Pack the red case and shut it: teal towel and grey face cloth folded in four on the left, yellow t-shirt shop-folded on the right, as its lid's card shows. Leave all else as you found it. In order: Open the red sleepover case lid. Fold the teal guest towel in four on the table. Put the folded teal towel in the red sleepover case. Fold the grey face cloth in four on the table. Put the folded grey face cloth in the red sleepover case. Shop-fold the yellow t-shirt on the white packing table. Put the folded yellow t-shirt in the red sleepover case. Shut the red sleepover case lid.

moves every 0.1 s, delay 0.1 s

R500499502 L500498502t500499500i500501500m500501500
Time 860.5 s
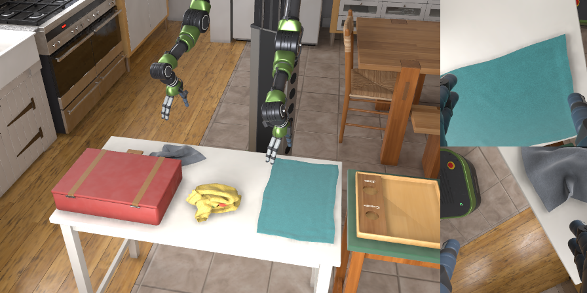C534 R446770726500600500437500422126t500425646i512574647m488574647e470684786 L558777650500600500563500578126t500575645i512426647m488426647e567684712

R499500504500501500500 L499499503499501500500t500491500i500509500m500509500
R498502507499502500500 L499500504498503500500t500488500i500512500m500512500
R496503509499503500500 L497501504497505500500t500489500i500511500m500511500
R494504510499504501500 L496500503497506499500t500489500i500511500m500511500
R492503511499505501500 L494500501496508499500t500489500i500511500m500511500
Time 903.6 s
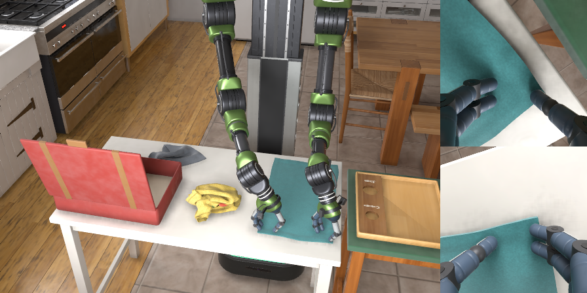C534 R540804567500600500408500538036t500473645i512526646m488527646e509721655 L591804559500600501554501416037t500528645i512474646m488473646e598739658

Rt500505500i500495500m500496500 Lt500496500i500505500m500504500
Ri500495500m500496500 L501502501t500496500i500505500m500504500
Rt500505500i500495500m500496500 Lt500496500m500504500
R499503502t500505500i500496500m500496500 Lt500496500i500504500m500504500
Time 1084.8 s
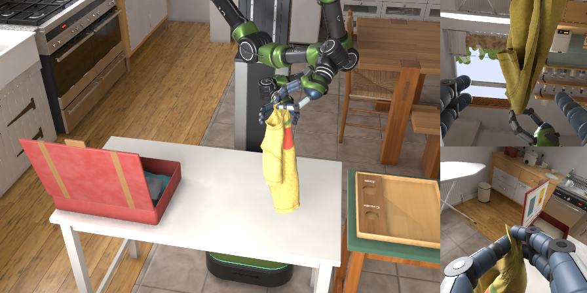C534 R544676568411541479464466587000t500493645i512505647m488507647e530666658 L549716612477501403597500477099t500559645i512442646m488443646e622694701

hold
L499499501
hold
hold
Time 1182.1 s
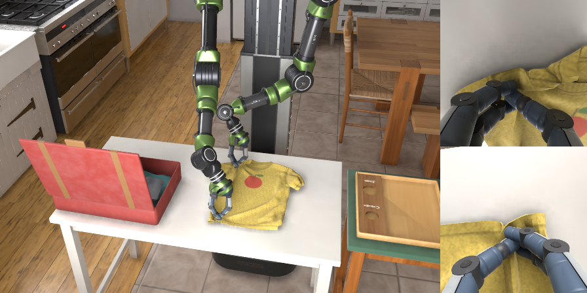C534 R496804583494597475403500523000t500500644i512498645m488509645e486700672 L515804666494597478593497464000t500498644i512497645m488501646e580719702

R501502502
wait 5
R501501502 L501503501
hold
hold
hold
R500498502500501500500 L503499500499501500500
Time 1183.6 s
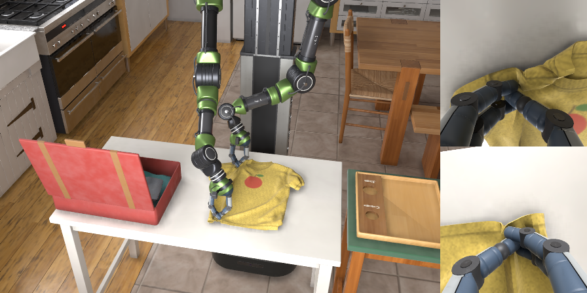C534 R496801583492597475403499526000t500500644i512498645m488509646e486703676 L516802666493597477592498461000t500498644i512497645m488501646e584719703

R499476499498506503500 L512477495496507503500
R499476499499506503500 L512477495496508503500
R498476499499506503500 L512477494496507503500
R498476498499506503500 L512477494496508502500
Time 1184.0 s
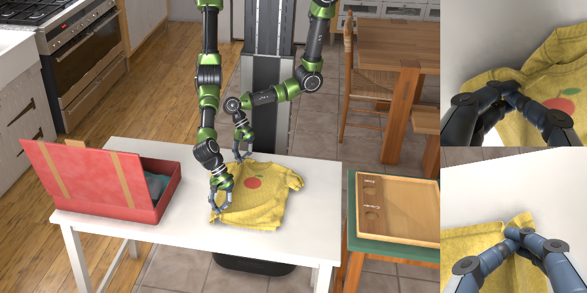C534 R495795583489596474405497531000t500500644i512498645m488509646e487706681 L519795664488596475589499455000t500498644i512497645m488501646e590720704

R498476499499506503500 L511476494496508503500
R498476498499506503500 L511476495496508503500
R498477499499506503500 L511477495496507503500
R499480499499505502500 L510480496497506502500
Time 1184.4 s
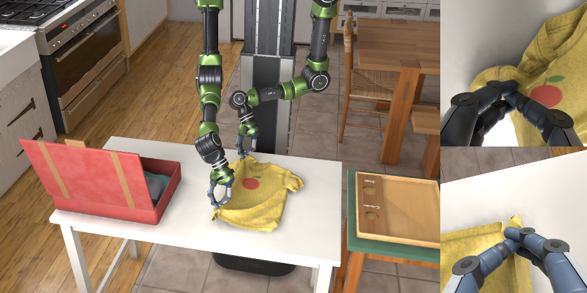C534 R494788582484595474407494537000t500500644i512498645m488509646e488709686 L523788662483595472585500448000t500498644i512497645m488501646e599720706

R499484499499504502500 L508485497498505501500
L505491499498503501500
L502495499
hold
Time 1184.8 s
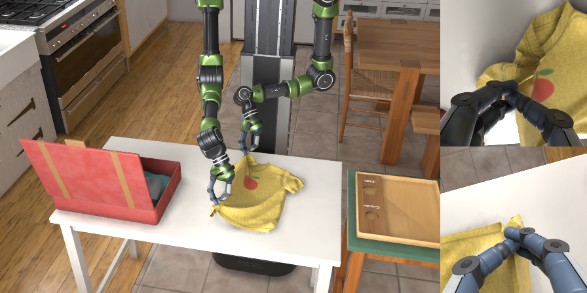C534 R494784582481595474409493540000t500501644i512498645m488509646e489710687 L525784661481594471583500444000t500498644i512497645m488501646e604720707

hold
L500499501500500500500
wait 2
R500496501500501500500 L502497500500501500500
R499493500500502500500 L504494498500502500500
R497489499500504499500 L507490495500503499500
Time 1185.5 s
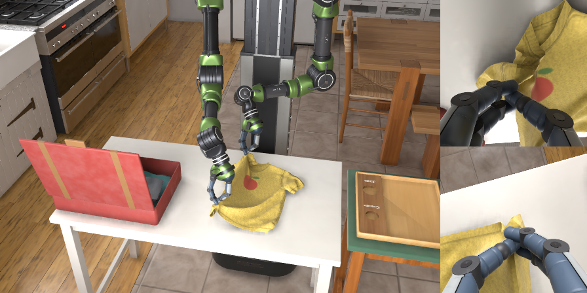C534 R494783582481595474409493541000t500501644i512498645m488509646e489710688 L525783661480593471583500444000t500498644i512497645m488501646e604720707

R496485498499505499500 L510486493499504499500
R495481497499507499500 L513481490499506499500
R494477496499508499500 L516478488499507499500
R494474496499509498500 L518475486498508498500
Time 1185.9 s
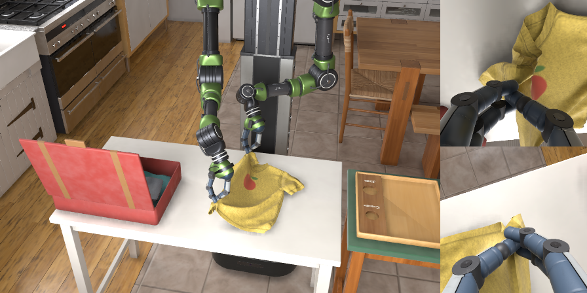C534 R493780581481595475411494545000t500501644i512498645m488508646e488710688 L527780659480594471580499440000t500498644i512497645m488501646e607719708

R494473496499510498500 L518474485498509498500
R495473496498510497500 L518474484498509497500
R495474496498510497500 L518474484498508498500
R495474496498509497500 L519474484498508497500
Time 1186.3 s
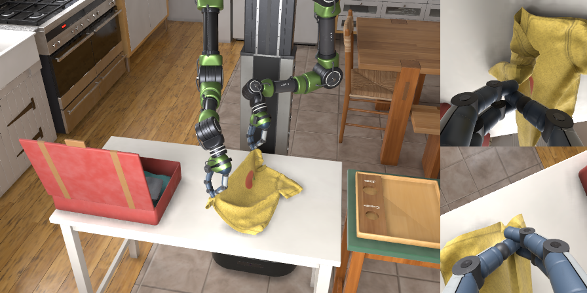C534 R491772580480595476416496554000t500501644i512498645m488508646e488710689 L533772654479594472575497433000t500498644i512497645m488501646e612719711

R496475496499509497500 L519474483498508498500
R496475496499509497500 L519475483498508497500
R497475496499509496500 L519475482498507497500
R497475497498509496500 L519476482497507497500
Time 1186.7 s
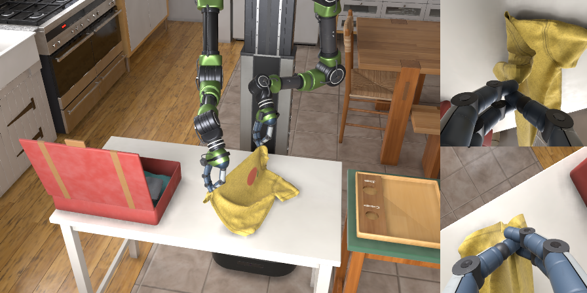C534 R490765578481595476421500561000t500501644i512498645m488508646e488710689 L538765649479594473568494427000t500498644i512497645m488501646e616718714

R498475498498509496500 L519476481497507497500
R498476499498509496500 L520477481497507497500
R498477500498509496500t500525482 L520477481498507497500
R499478500498509496500 L520478481498507497500
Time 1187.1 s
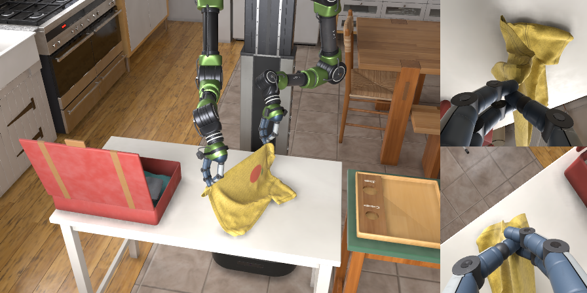C534 R489757577483596476427504569000t500501644i512498645m488508646e488710689 L544758643480594472563491423000t500498644i512497645m488502646e617717718

R499478500498508496500 L520478480498506497500
R500478500499508495500 L520478480498506496500t500479484m500518489
R501478500499507495500 L520478480498505496500t500482487i500515492m500515491
R502479501499507494500 L520478480498505495500
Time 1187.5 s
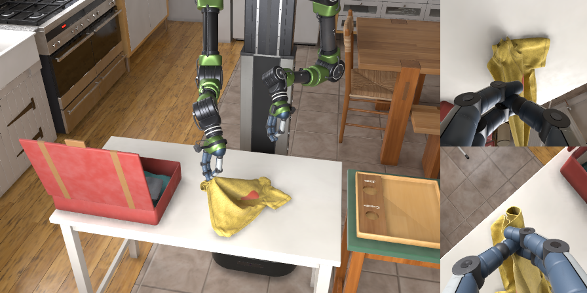C534 R489751577485596476434509575000t500501643i512498645m488508646e488711689 L550751636481594472557488419000t500492640i512502643m488508642e615717722

R504478501499507494500 L520479481499505494500t500513505i500492504m500488504
R504478501499507494500 L521479481499504494500t500513505
R505478501499507493500 L520479480499504493500
R505479500499506493500 L520479480499503493500t500507503i500495502m500493503
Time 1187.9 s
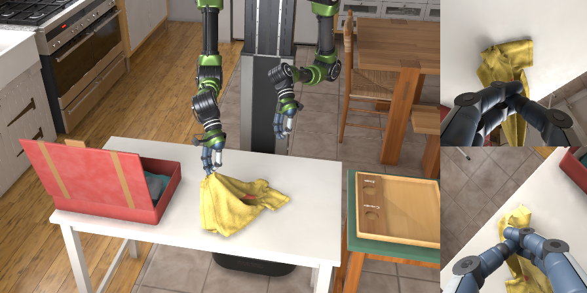C534 R490744577489596476440513579000t500502643i512497644m488508646e488710689 L556745630484595472551484416000t500496641i512501644m488505643e612717722

R506479500499506492500 L520479479499503492500t500505502i500497502m500495503
R506480500499506492500 L520480479499503492500t500507502i500496502m500493503
R507480501499506491500 L521480479499503491500t500509503i500494503m500491504
R507480501499506491500 L521480479499503491500t500510503i500492503
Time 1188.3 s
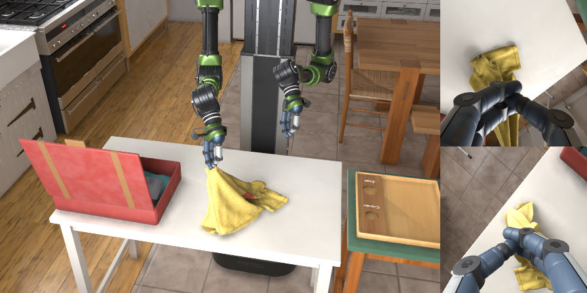C534 R491738576495597476447518583000t500503642i512497644m488508646e487710688 L563739624490596472547480414000t500496641i512501644m488505643e607718720

R507481501498506491500 L520481479499503490500t500509503
R507481500498506490500 L520482478499504490500i500492503
R507483500498506490500 L519483477499504490500t500508503i500492503
R506484500498506489500 L519484475498504490500
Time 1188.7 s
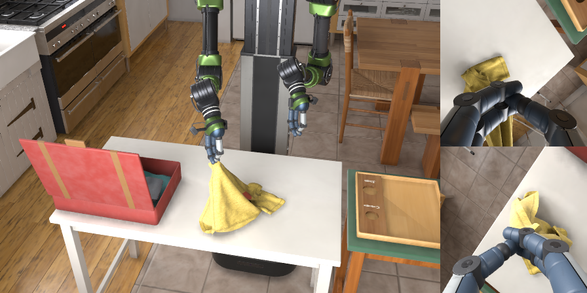C534 R494733576503597474455524586000t500503642i512497644m488508646e487710688 L569733617499596472542475413000t500497640i512501643m488506642e603719716

R506485501498506489500 L519485475498504490500t500508503i500492504
R505488501498507489500 L518487473497505489500
R505490502497507488500 L517489473496505489500t500509503i500491504m500489505
R503492502496507488500 L515493471495506490500i500491504
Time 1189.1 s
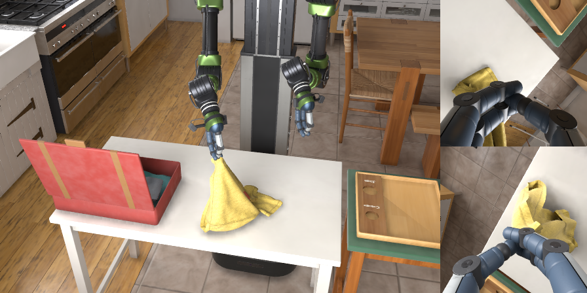C534 R496728576512595472463531588000t500503642i512497644m488508646e487710688 L575729609507595470535469411000t500497640i512501643m488506642e599720710

R501495502496507488500 L514496471495506491500
R500498502495507488500 L511498470494507492500t500509502i500490504
R499500502495507488500 L509500471493508492500
R499502502494506489500 L506501473493508494500t500509503m500488506
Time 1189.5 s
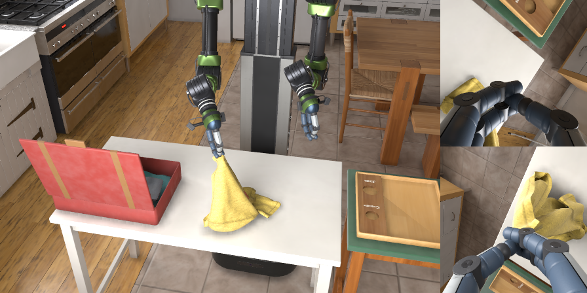C534 R497727576522592467474538589000t500503642i512497644m488508646e486712691 L579727600515593465526462411000t500498639i512501643m488506642e597720706

R498502502495505491500 L504502477494507495500t500509503
R498503502496504493500 L503502482495506496500t500509503i500489505
R498502502497503495500 L502502487496504497500
Lt500510502
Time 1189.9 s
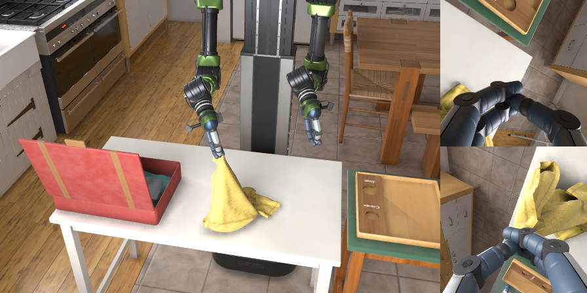C534 R496727576529587461484545588000t500503642i512497644m488508646e485713695 L581727591517589458516456412000t500499639i512502643m488507641e596720705

L501501497
Lt500509503
hold
hold
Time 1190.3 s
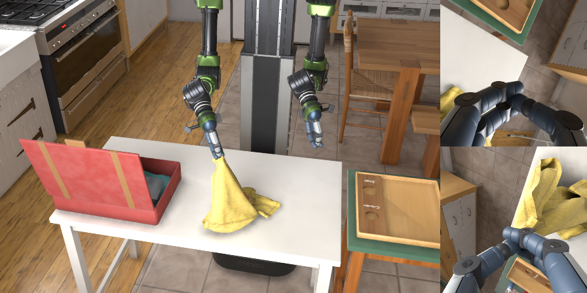C534 R496728576531586459486547587000t500503642i512496644m488508646e485714697 L581728589518588456514454413000t500500638i512503642m488509641e596720705

L500499501
hold
Lt500508503
hold
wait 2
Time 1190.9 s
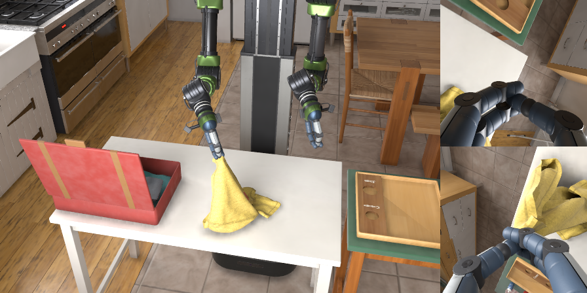C534 R496728576531586459486547587000t500503642i512496644m488508646e485714697 L581728589518588456514453413000t500500638i512503642m488509641e596720705

hold
hold
hold
L499500505499500501500t500507503
L498502508499499503500t500513505i500482507m500479508
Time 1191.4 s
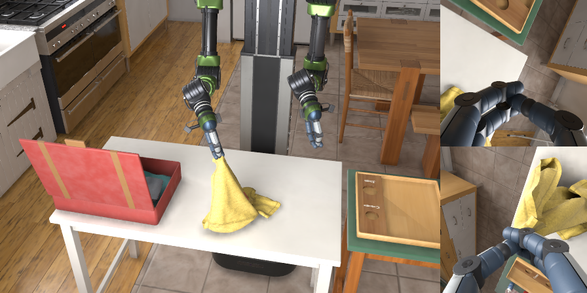C534 R496728576531586459486547587000t500503642i512496644m488508646e485714697 L581728589518588456514453413000t500500638i512503642m488509641e596720705

L496505514499497506500t500528506i500469508m500472509
L494508519498496509500t500540505i500463507m500458508
L492512525498495513500i500466502m500452508
L490516530497494515500t500521500m500470501
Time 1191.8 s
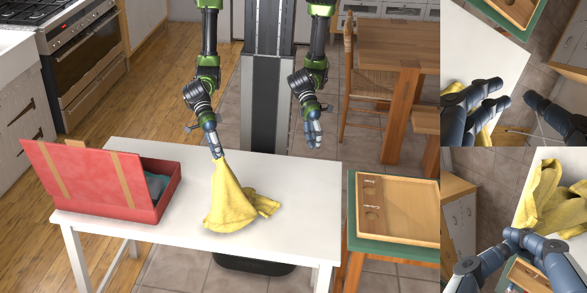C534 R496728576531586459486547587000t500503642i512496644m488508646e485714697 L580730594512588455521453414044t500533644i512469649m488474649e598720710

L488518533497493517500t500507500i500492498m500487499
L487519534497492517500t500502501m500496499
L485521534497492518500t500499501i500500499m500500499
L484521534497492518500i500501499
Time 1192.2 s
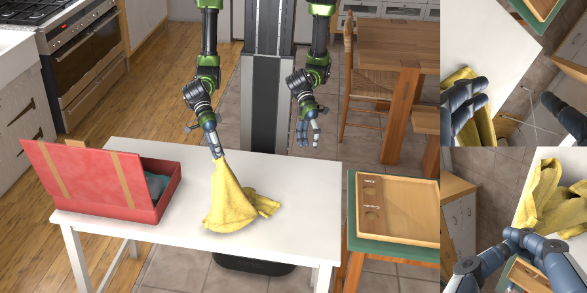C534 R496728576531586459486547587000t500503642i512496644m488508646e485714697 L576735602502588453533455417061t500540644i512462648m488462648e602719718

L482523533497492518500m500501499
L481524533497492518500t500499501
L479525531497492518500i500501500
L478526530497493518500
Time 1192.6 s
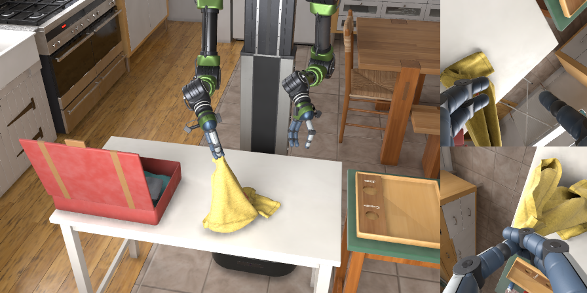C534 R496728576531586459486547587000t500503642i512496644m488508646e485714697 L570742612489586450548460422059t500539645i512463647m488463647e608717728

L476526528496493518500t500499500
L475527527496493518500
L474528526497493518500m500501500
L473528524497493518500
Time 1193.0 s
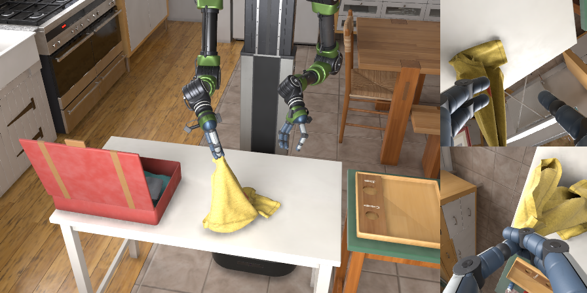C534 R496728576531586459486547587000t500503642i512496644m488508646e485714696 L563750620478581445561467428058t500538645i512463647m488463647e616714732

L472529523497493517500
L471529522497493517500
L470529521497493516500
L470529521497494516500
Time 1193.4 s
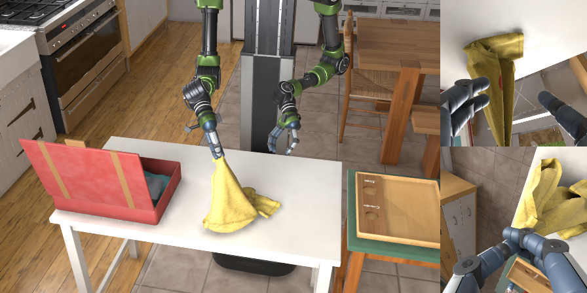C534 R496728576531586459486547587000t500503642i512496644m488508646e485714696 L554759627468574440571477434057t500538645i512463647m488464647e623713730

L469529519497494515500
L469529518498494515500
L468528517498494514500
L469528516498494514500
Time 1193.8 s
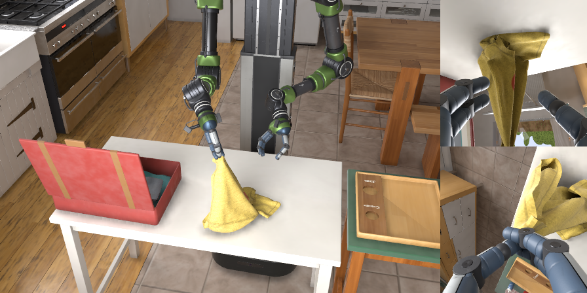C534 R496728576530586459486547587000t500503642i512496644m488508646e485714696 L545768632461566436578487439057t500538645i512463647m488464647e625714723

L471526514498495512500
L475523511499496511500
L480517509499497508500
L485513507500498506500
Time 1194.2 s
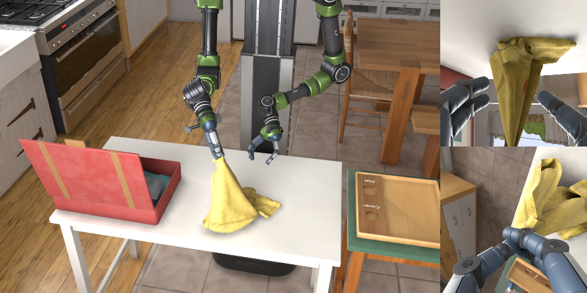C534 R496728576531586459486547587000t500503642i512496644m488508646e485714696 L536776636457559432583496444057t500538645i512463647m488464647e621716716

L490508504
L495504503
L498501501500500501500
hold
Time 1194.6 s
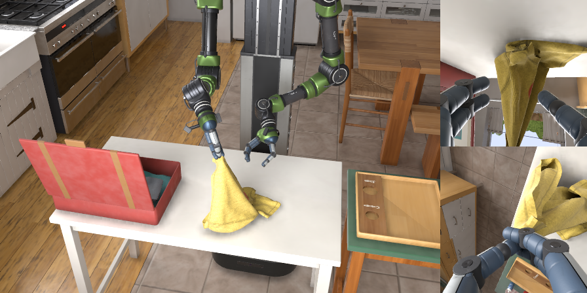C534 R496728576531586459486547587000t500503642i512496644m488508646e485714697 L533778637456558431584499445057t500538645i512463647m488464647e619717714

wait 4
L498500500500499499500t500495501i500505500m500505500
L495500499501497499500
L490500496502495498500t500495500
L487500494503493497500t500493499i500506499m500507499
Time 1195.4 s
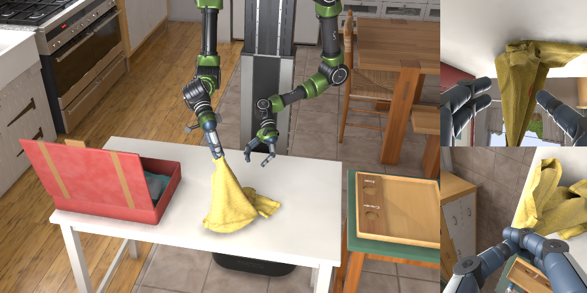C534 R496728576531586459486547587000t500503642i512496644m488508646e485714696 L532778637456558431584499446051t500534646i512467647m488467647e618717713

L483501491505491496500t500499500i500501500m500501500
L480502489506489496500
L478503487506487495500i500499500m500498500
L477504486506487495500
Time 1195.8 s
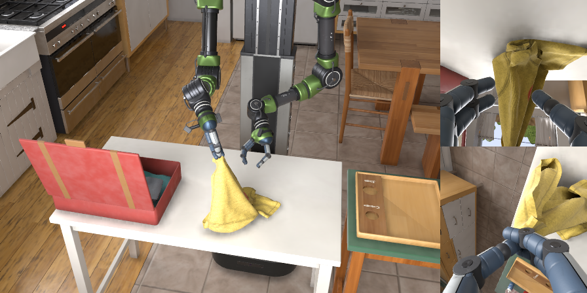C534 R496728576531586459486547587000t500503642i512496644m488508646e485714696 L528779634464562430588498453044t500531646i512469647m488470647e610719710

L478506484506487495500
L478508483506487495500
L480510481506487495500
R501499501 L481512480506488495500
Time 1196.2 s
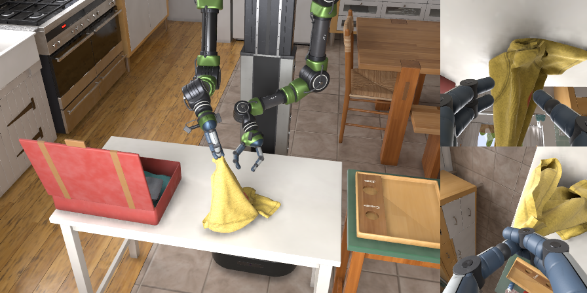C534 R496728576531586459486547587000t500503642i512496644m488508646e485714697 L522781629477568430594496465046t500532646i512469647m488469647e595720705

L485513479505489496500
L488514478505490496500
L492516478504492497500
L494518479503493497500
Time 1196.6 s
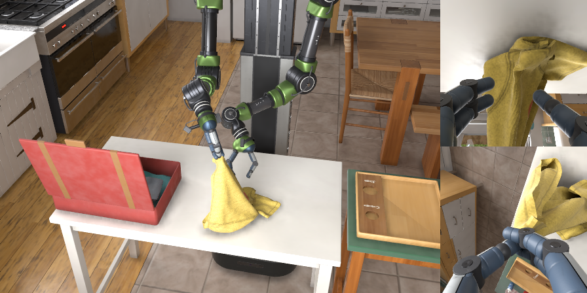C534 R496728576531586459486547587000t500503642i512496644m488508646e485714697 L517785623488572432597494477046t500532646i512469647m488469647e581719698

L497520480503495498500
L498521481502496498500
L500520483502497499500
L501518486
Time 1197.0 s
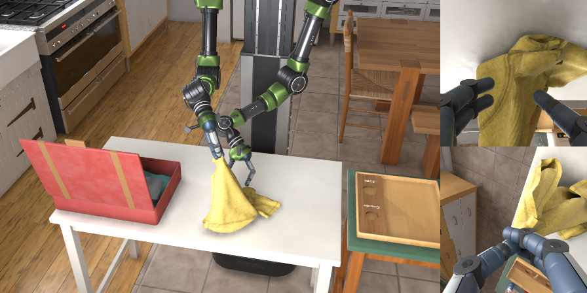C534 R496728576531586459486547587000t500503642i512496644m488508646e485714697 L515792616495575434598491483046t500532646i512469647m488469647e569715691

L502514489501498500500
L502511492
hold
hold
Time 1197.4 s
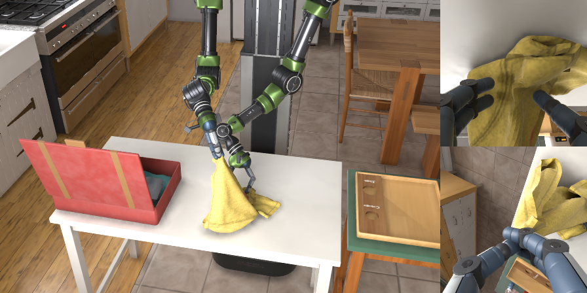C534 R496728576531586459486547587000t500503642i512496644m488508646e485714697 L515796612497575434598491485046t500532646i512469647m488469647e565713688

hold
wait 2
L501500500t500495500i500505500m500505500
hold
Lt500494500i500505500m500505500
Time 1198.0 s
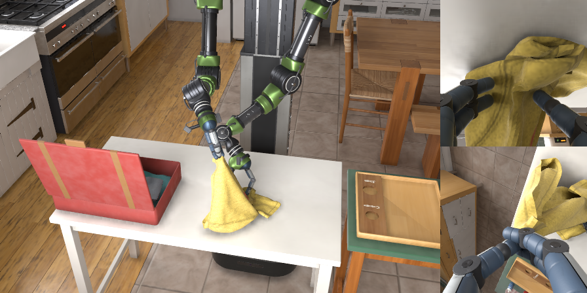C534 R496728576531586459486547587000t500503642i512496644m488508646e485714697 L515797612497576435598491485044t500531646i512470647m488470647e564713687

L501500499t500494500i500505500m500505500
Lt500494500i500505500m500505500
L501501499500501500500t500494500i500505500m500505500
Lt500494500i500505500m500505500
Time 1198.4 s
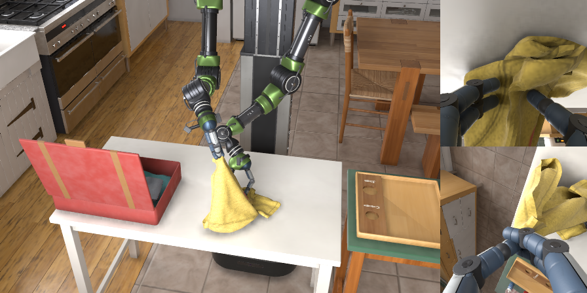C534 R496728576531586459486547587000t500503642i512496644m488508646e485714697 L515798611497576435598491485030t500523646i512477647m488476647e564713687

Lt500494500i500505500m500505500
L501500500t500494500i500505500m500505500
Lt500494500i500505500m500505500
Lt500494500i500505500m500505500
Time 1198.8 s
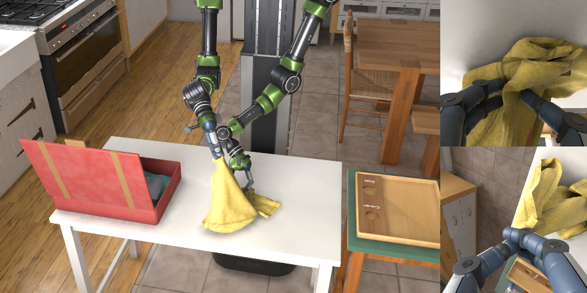C534 R496728576531586459486547587000t500503642i512496644m488508646e485714697 L515798611496576435598491484015t500515646i512483647m488483647e564713687

Lt500494500i500505500m500505500
Lt500494500i500505500m500505500
Lt500494500i500505500m500506500
Lt500494500i500505500m500506500
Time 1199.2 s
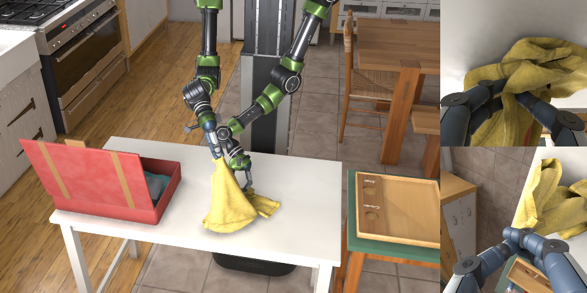C534 R496728576531586459486547587000t500503642i512496644m488508646e485714697 L515798611496576435598491484004t500509646i512488647m488488647e564713687

Lt500493499i500506499m500507499
Lt500497499i500507499m500508499
Li500508499m500509498
Lt500489495i500507497m500508496
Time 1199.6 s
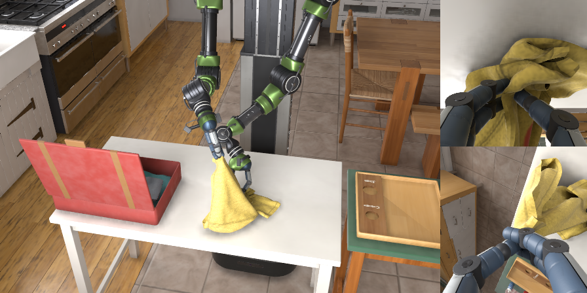C534 R496728576531586459486547587000t500503642i512496644m488508646e485714697 L515798611496576435598491484001t500508647i512489648m488490648e564713687

Lt500476488i500516492m500516492
Lt500466479i500524486m500524486
Lt500465477i500527485m500527485
hold
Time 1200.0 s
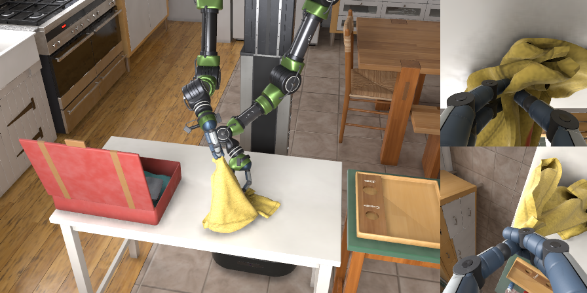C534 R496728576531586459486547587000t500503642i512496644m488508646e485714697 L515798611496576435598491484000t500506647i512490648m488491648e564713687

Lt500468478i500526486
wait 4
L502499501
hold
hold
hold
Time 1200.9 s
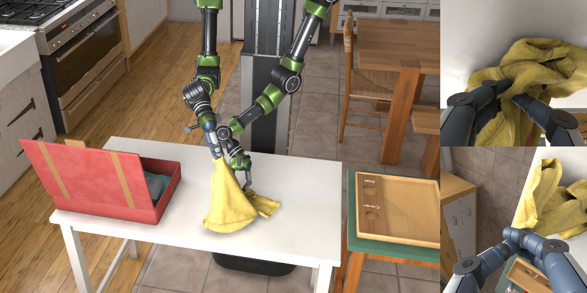C534 R496728576531586459486547587000t500503642i512496644m488508646e485714697 L516798611496576435598491484000t500505646i512491647m488491648e564713687

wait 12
L503498502500501499500
L506496504500502498500
L511493506501504496500
L515490508501506495500
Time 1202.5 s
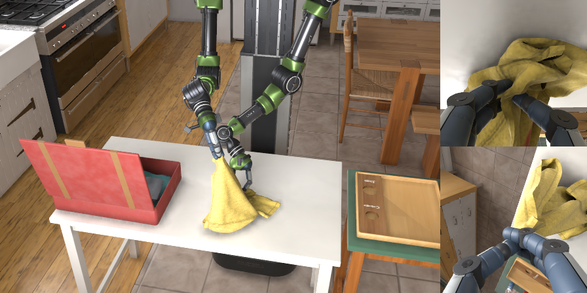C534 R496728576531586459486547587000t500503642i512496644m488508646e485714697 L516798611497576435598490483000t500505646i512491647m488491648e565713688

R502498501 L519487510502508493500
L523484512502509492500
R502498501 L526482513502510491500
R502498501 L528480513502511490500
